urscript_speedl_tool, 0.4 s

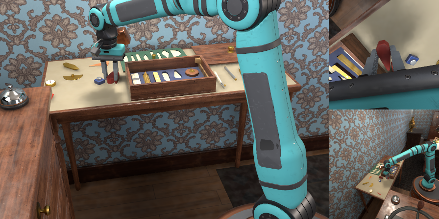R -207 611 1208, 0 100 0, -99 0 14, 27. Camera 688, -1 53 85, 100 2 0

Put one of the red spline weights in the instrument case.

speedl(in_tool([-0.116, -0.173, -0.021, 0.00, 0.01, -0.24]), a=5)
rq_move(215)
